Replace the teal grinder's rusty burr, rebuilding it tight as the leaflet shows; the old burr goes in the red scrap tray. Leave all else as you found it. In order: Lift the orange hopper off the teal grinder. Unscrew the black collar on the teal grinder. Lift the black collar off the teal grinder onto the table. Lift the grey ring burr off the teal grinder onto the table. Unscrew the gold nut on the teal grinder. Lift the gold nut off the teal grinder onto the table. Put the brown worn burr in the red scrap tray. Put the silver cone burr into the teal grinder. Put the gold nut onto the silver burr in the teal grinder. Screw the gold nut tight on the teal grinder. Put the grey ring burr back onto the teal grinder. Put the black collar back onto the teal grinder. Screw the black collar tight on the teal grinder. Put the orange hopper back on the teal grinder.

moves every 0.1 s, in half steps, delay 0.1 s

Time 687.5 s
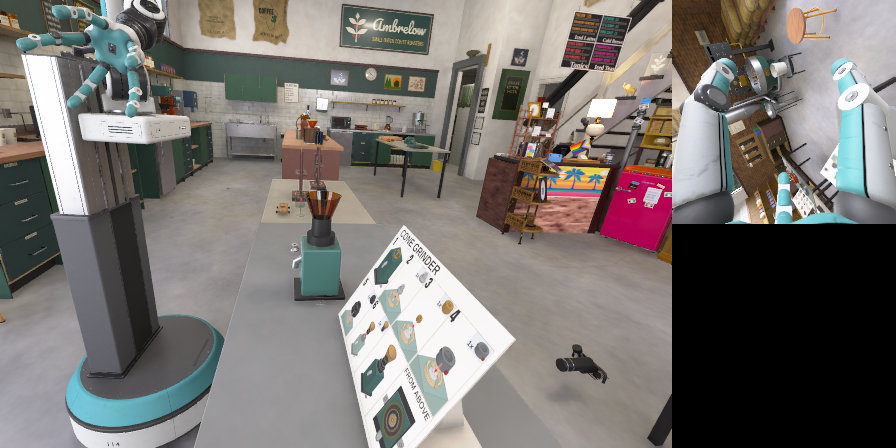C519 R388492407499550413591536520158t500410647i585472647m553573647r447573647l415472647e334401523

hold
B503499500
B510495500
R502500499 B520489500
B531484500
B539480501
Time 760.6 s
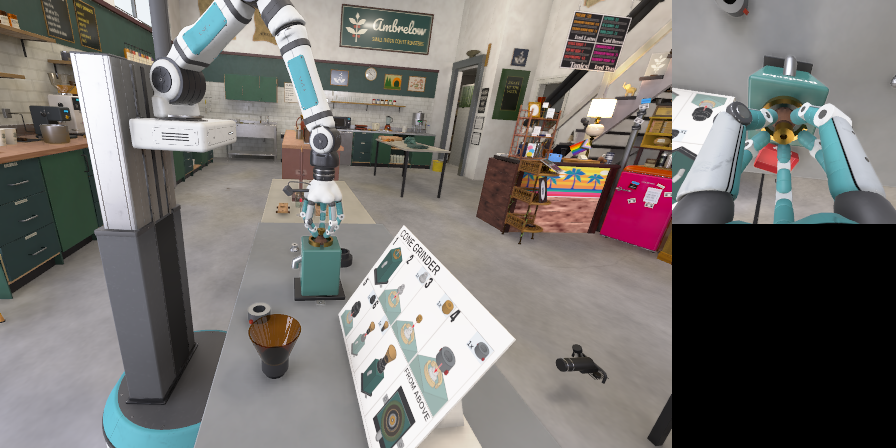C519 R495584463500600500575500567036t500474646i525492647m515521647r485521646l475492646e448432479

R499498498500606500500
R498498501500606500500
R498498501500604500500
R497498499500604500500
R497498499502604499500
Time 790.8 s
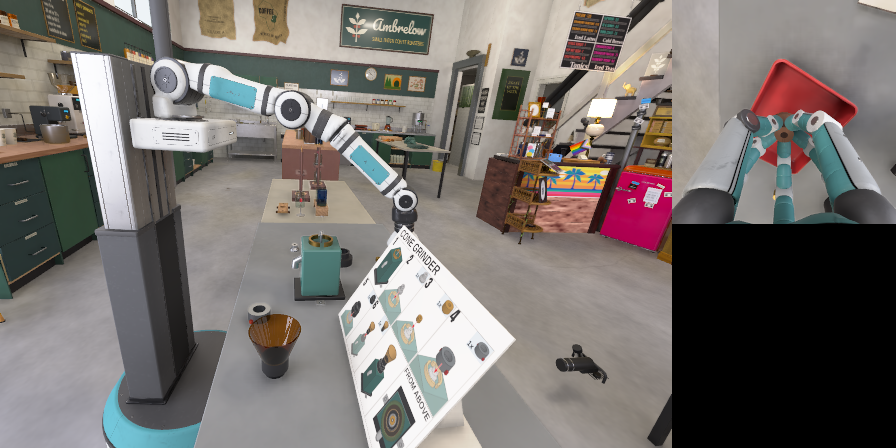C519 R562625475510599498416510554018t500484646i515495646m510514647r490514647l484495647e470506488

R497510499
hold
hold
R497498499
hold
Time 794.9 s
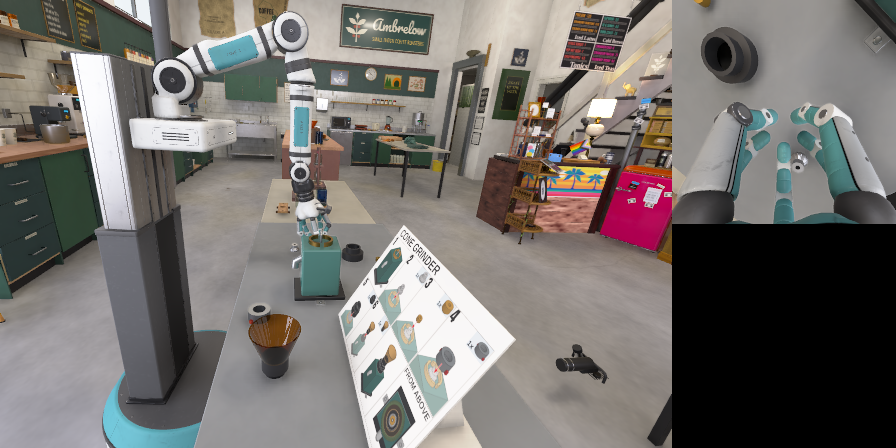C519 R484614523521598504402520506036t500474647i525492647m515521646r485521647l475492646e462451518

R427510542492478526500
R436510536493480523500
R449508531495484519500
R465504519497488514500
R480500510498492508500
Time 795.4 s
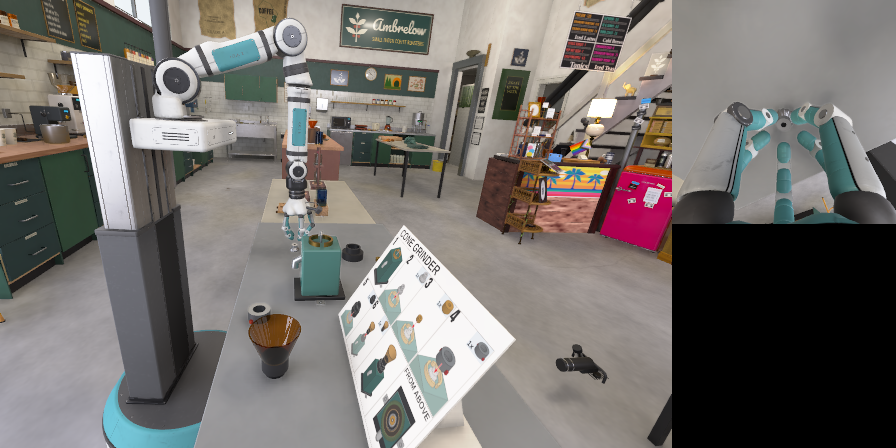C519 R468617533501600500401501488036t500474647i525492647m515521646r485521647l475492646e459453529

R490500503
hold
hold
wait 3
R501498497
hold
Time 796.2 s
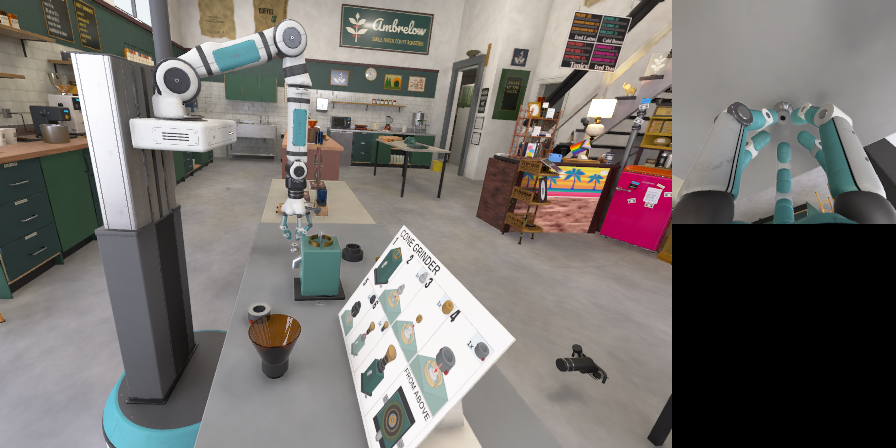C519 R468617533500600500401500487036t500474647i525492647m515521646r485521647l475492646e459453530

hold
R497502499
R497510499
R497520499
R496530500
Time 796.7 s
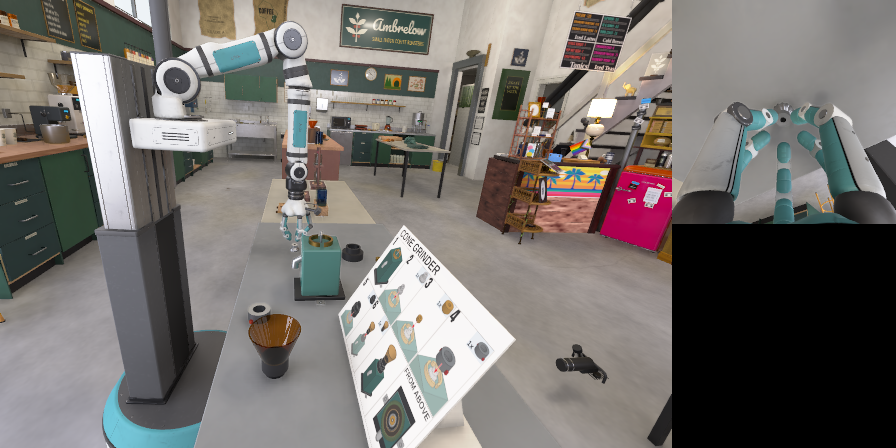C519 R468620533500600500401500487036t500474647i525492647m515521646r485521647l475492646e460455530

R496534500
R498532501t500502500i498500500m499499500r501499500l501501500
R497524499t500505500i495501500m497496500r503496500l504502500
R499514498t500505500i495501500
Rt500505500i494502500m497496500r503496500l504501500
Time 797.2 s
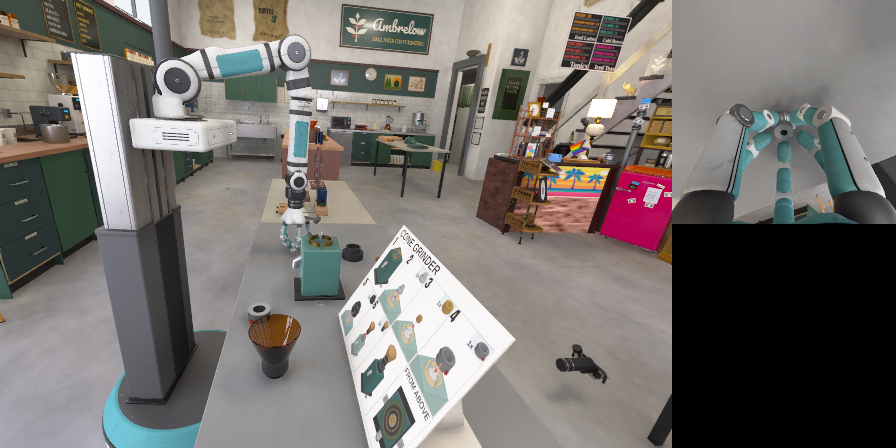C519 R467627534500600500401500487029t500478647i522493647m513519647r486518647l478493646e463463532

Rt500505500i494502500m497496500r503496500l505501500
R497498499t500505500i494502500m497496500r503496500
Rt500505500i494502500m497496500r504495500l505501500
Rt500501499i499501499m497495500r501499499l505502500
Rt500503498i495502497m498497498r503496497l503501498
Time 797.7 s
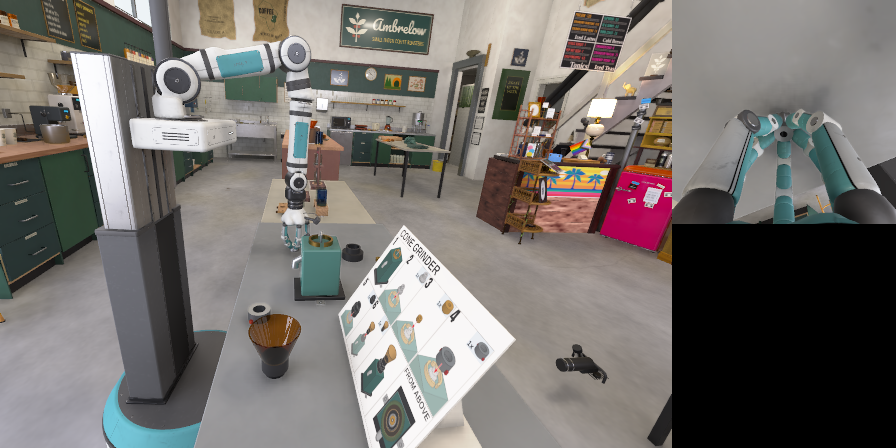C519 R467627534500600500401500487020t500482647i517494648m510514648r489516648l482494648e463463532

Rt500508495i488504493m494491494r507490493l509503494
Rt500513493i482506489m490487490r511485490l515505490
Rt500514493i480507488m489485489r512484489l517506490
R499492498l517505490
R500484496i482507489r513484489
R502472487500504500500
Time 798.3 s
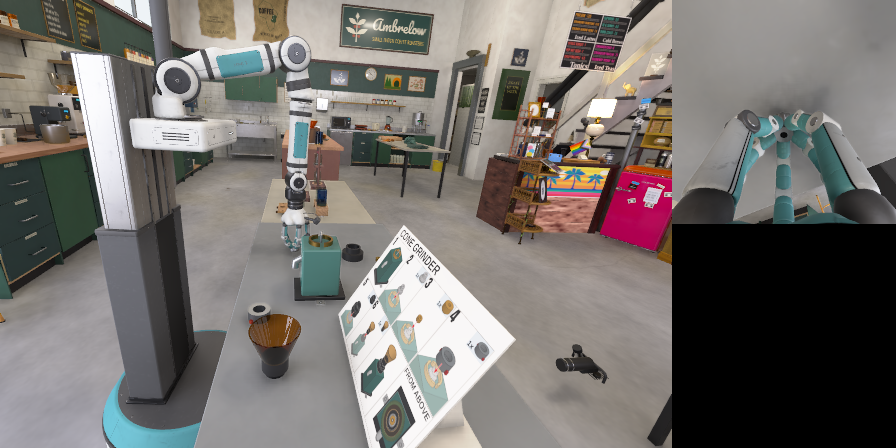C519 R467627534500600500401500487017t500485646i515495646m509514646r489514647l483495646e462462532

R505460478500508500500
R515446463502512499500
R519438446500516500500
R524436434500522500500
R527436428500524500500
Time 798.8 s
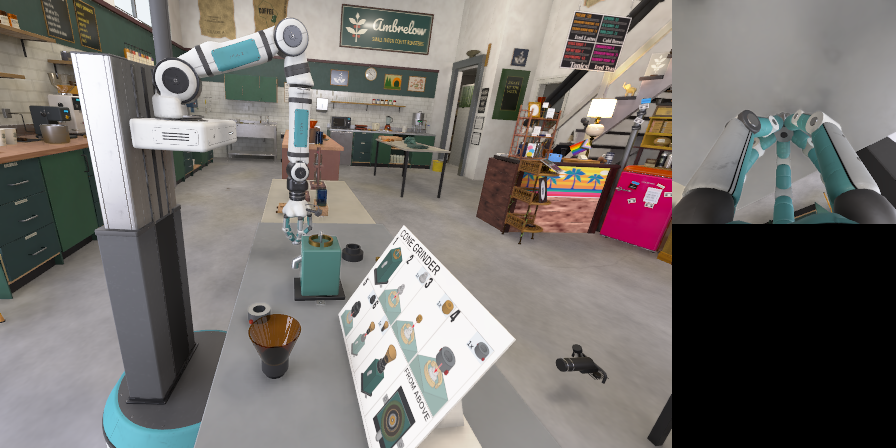C519 R471614524500600500400500498017t500485646i515495646m509514646r489514647l483495646e460448520

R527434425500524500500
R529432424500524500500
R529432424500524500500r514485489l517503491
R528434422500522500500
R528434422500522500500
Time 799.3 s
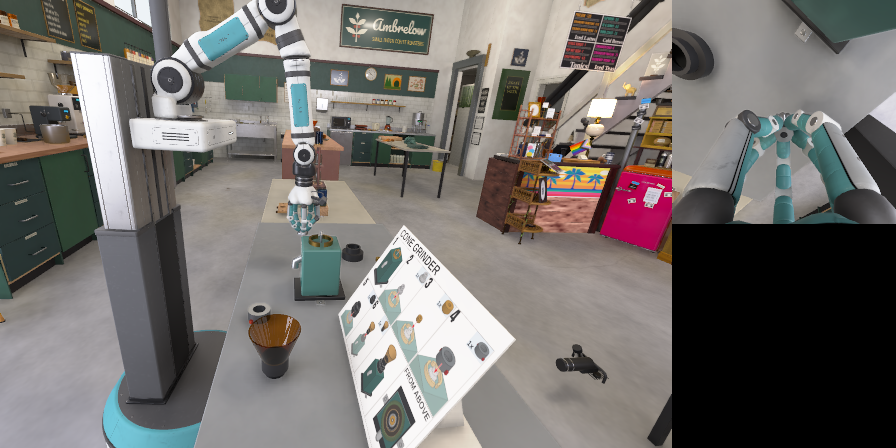C519 R479596504500600500402500521017t500484646i515495647m509514646r489514647l483495646e452433501

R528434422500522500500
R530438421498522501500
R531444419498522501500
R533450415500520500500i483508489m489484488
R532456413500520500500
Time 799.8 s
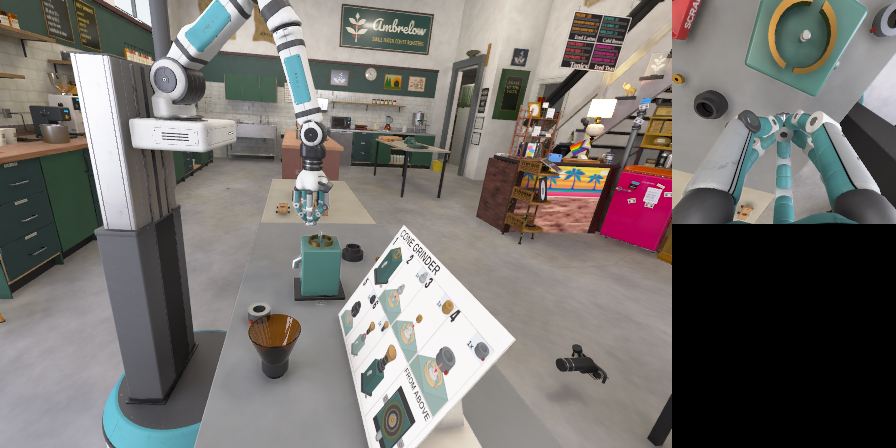C519 R487580482500600500409500541017t500484646i515495647m509514646r489514647l484495646e443424489

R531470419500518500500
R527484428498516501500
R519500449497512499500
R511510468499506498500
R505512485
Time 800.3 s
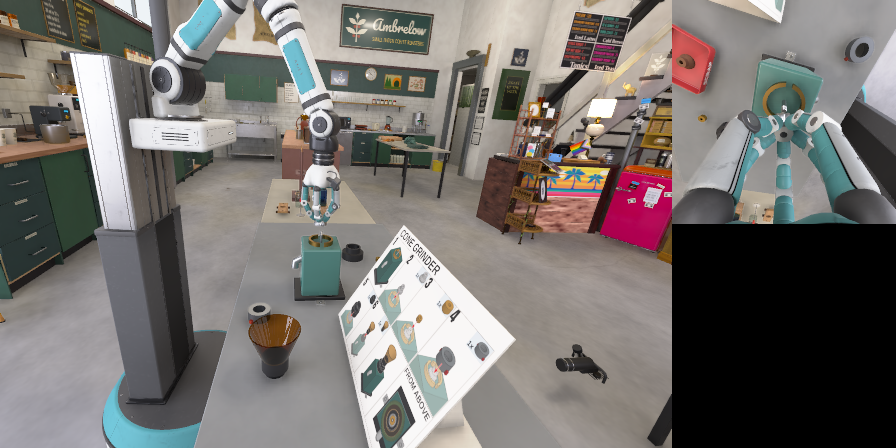C519 R494575464500600500415500553017t500484646i515495647m509513646r489514647l484495646e443426481

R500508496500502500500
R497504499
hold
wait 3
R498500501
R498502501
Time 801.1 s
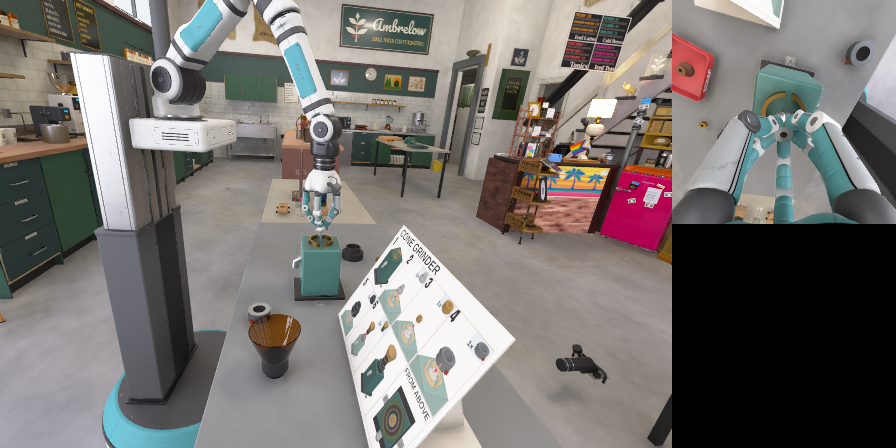C519 R495577463500600500416500554017t500484646i515495647m509513646r489514647l484495646e444428480

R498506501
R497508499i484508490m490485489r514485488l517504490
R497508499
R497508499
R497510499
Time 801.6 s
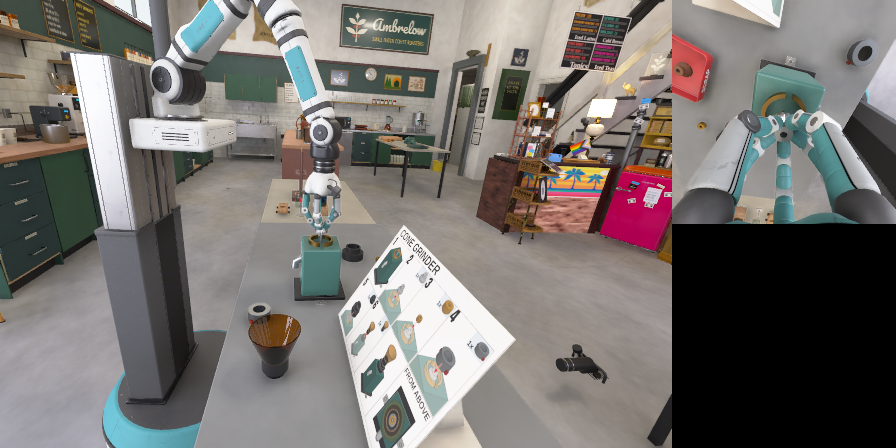C519 R495579463500600500416500554017t500484646i515495647m509513646r489514647l484495646e445429480

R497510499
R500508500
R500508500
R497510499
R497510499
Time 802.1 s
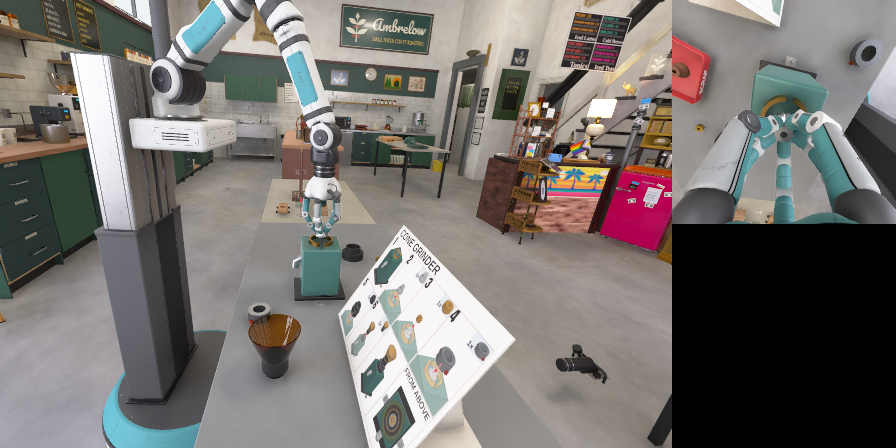C519 R495583463500600500416500554017t500484646i515495647m509513646r489514647l484495646e447431479

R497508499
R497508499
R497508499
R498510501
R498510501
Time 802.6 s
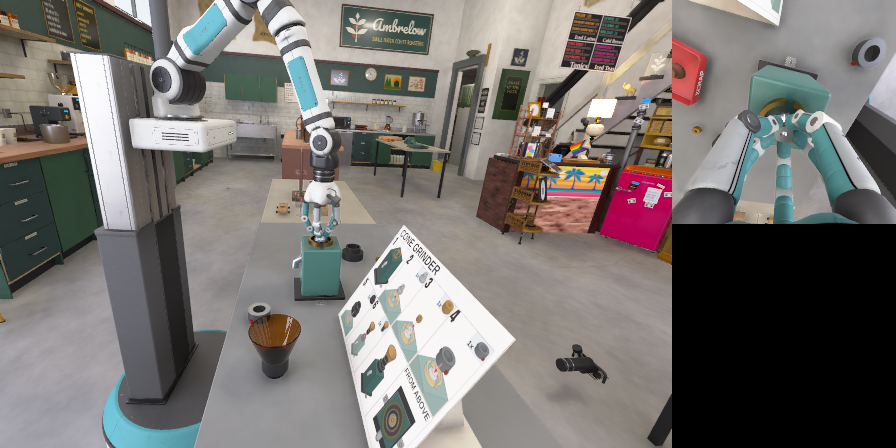C519 R495586463500600500416500554017t500484646i515495647m509513646r489514647l484495646e449433478

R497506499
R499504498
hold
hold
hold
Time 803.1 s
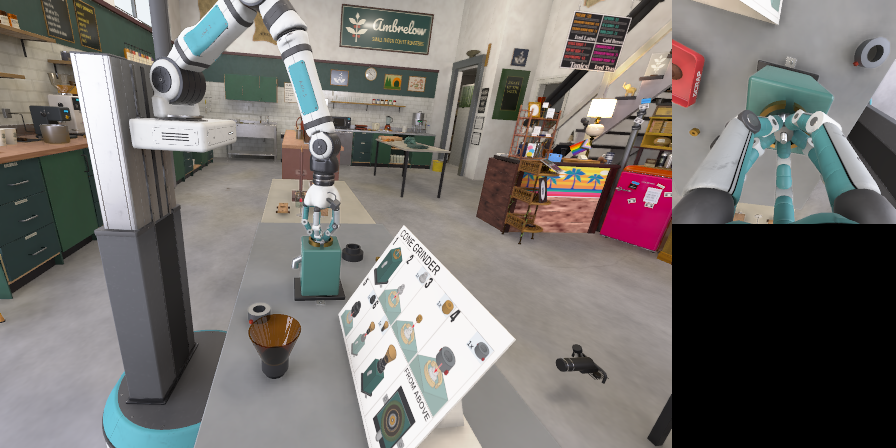C519 R495588463500600500416500554017t500484646i515495647m509513646r489514647l484495646e450434478

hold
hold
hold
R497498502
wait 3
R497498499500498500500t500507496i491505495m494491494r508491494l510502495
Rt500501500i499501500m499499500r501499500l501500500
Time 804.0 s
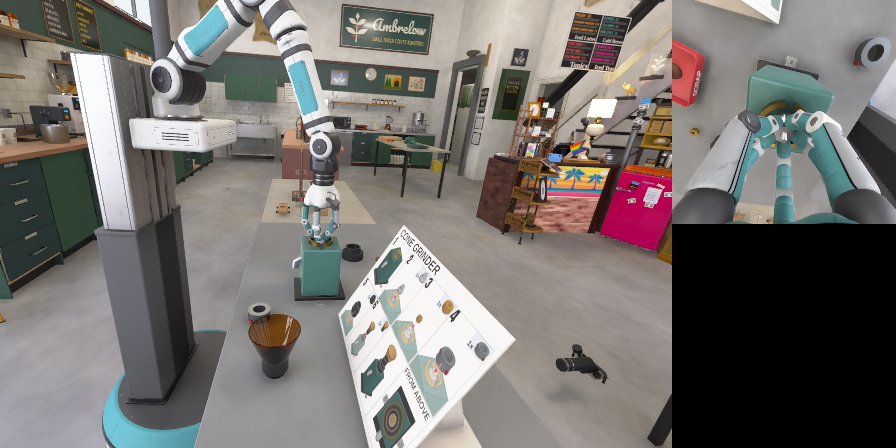C519 R495588463500600500416500554017t500484647i515495647m509514646r489514647l484495646e450434478

R497498499500498500500t500499500i501500500m500501500r500501500l499500500
Rr500501500
Rt500499499i500500499m500500499r500500499l500500499
Ri501500499m501501499r500501499l499500499
Rt500496499i504499499m503503499r498503499l496498499
Rt500491500i509497500m506507500r495507500l491497500
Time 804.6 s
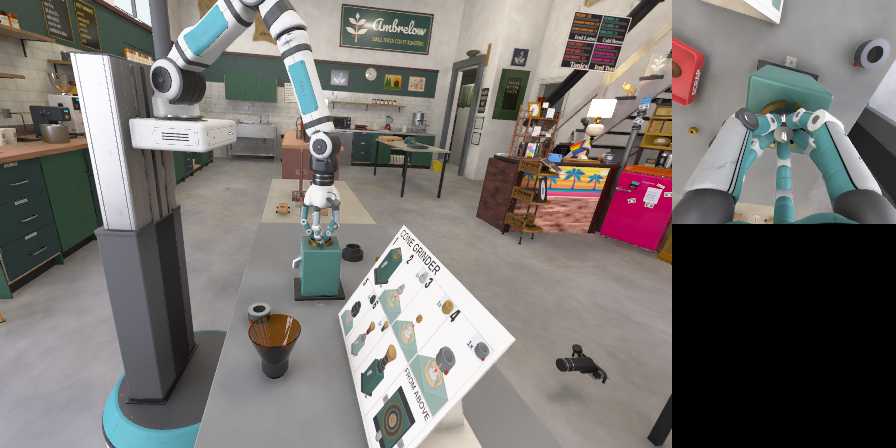C519 R494588463500600500415500553023t500481646i518494646m511516646r488517647l481494646e450434478

Rm505506501r496506500l492497501
Ri505498500m503504501r498503500l496499501
R500496500t500499500
R500490500
R499480498l501500500
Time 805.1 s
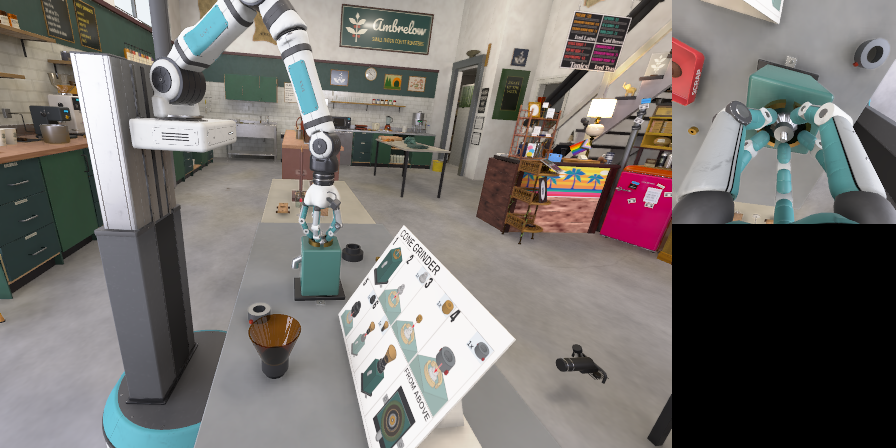C519 R495587463500600500415500553037t500473646i525491646m515521647r484522647l474492647e449434478

R497468499
R500462504500498500500
R507458512500496500500
R522466524500494500500i500501500
R536482541500488500500
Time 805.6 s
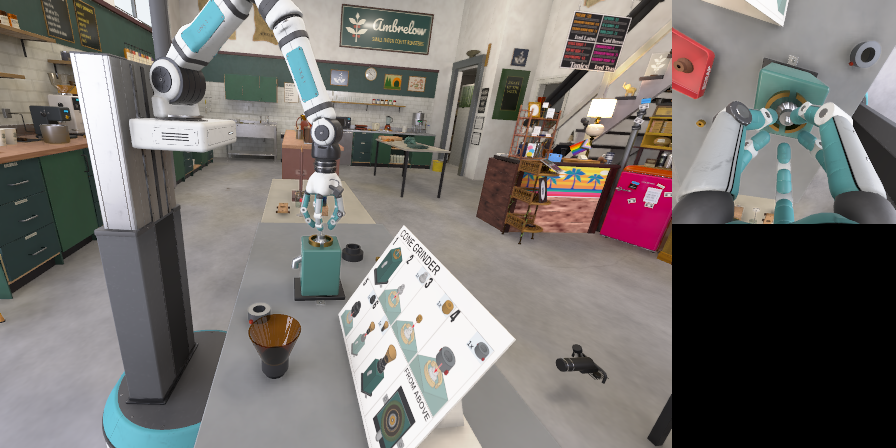C519 R497577466500600500414500551037t500474646i525492646m515521647r484522646l475492646e445428482

R550502556500484500500
R560520564500484500500
R563532567500484500500
R562540568500482500500
R560546564502484499500
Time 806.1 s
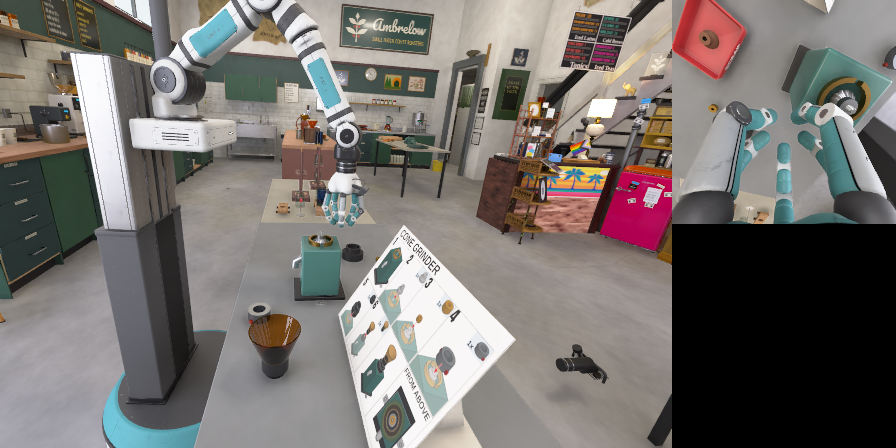C519 R514584483499600500407500537037t500474646i525492646m515521647r484522646l475492646e455438491

R556552562501486497500
R555556560501486497500
R555558560502488499500
R557558559502488499500
R557558559501488497500
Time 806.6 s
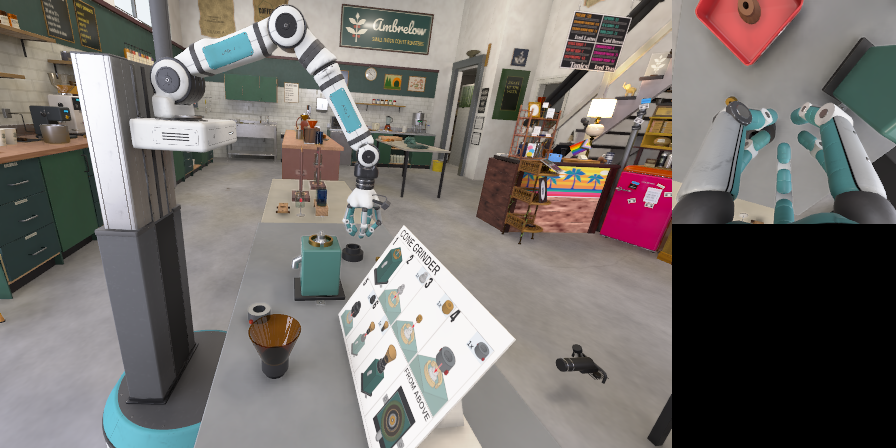C519 R530599500499600500403499524037t500474646i525492646m515521647r484522646l475492646e466457500

R554558559501490497500
R554560559500490500500
R551556553500490500500
R545548548501492497500
R533536536501494497500
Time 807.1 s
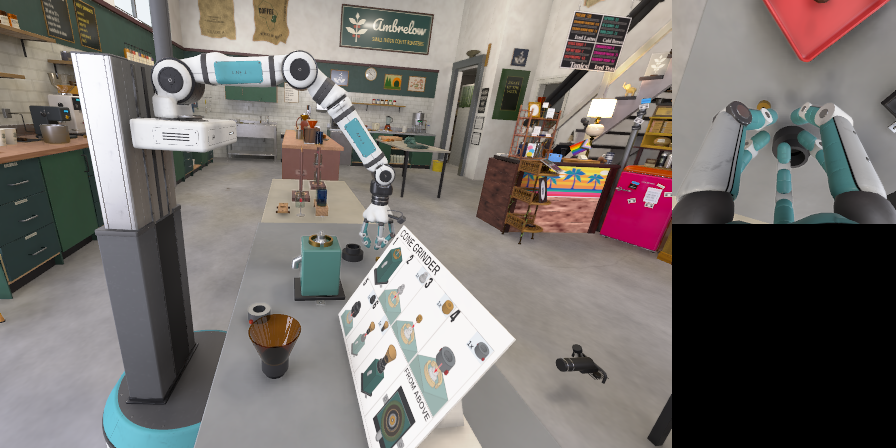C519 R544615515499600500401499515037t500474646i525492646m515521647r484522646l475492646e472481509

R521522523
R512510512
hold
hold
hold
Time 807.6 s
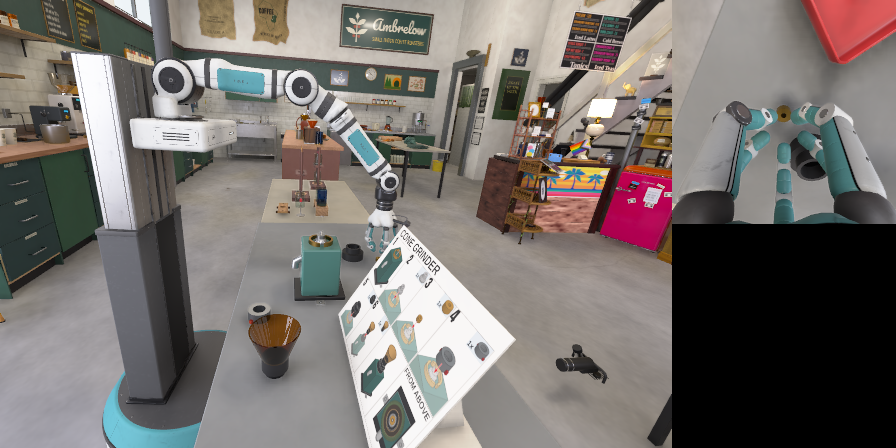C519 R548619519500600500401500514037t500474646i525492646m515521647r484522646l475492646e472488511

hold
hold
R500498496
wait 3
R497500499
R499506498
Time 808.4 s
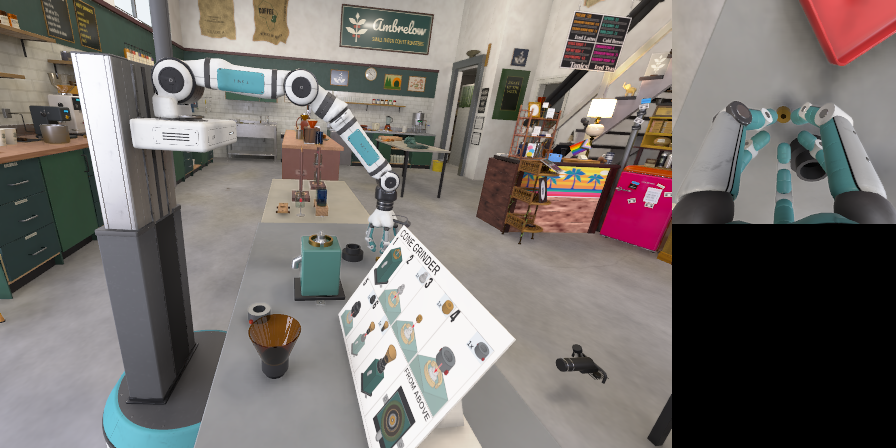C519 R548619519500600500401500514037t500474646i525492646m515521647r484522646l475492646e472488510

R499514498
R499520498
R499528498
R499532498
R496530498
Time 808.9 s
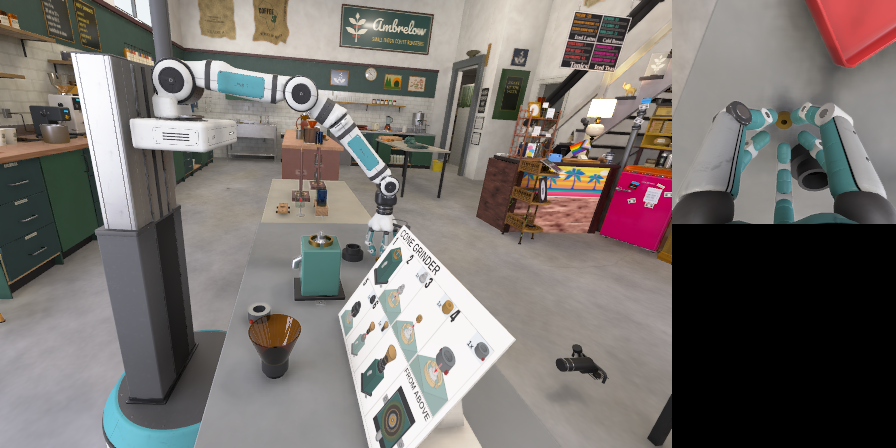C519 R548625519500600500401500514037t500474646i525492646m515521647r484522646l475492646e472496510

R496522498t500501500i499500500m499498500r501499500l501501500
R499514498t500505500i496501500m497496500r503496500l504502500
R499508498
Rt500505500i496501500m497496500r503496500l505501500
Rt500505500i496501500m497496500r503496500l505501500
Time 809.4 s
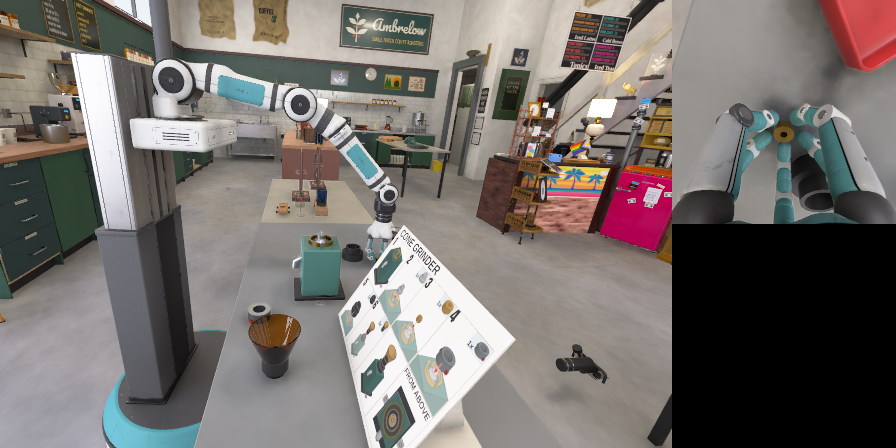C519 R548630518500600500401500514029t500478646i522493646m513518647r486519647l478493647e472500510

Rt500505500i496501500m497496500r503496500l505501500
Rt500505500i496501500m497495500r503496500l505502500
Rt500499500i495501500m500499499r503496500l505502500
Rt500499499i495501500r500500499l500500499
Rt500503499i499500500m497497499r502498499l502501499
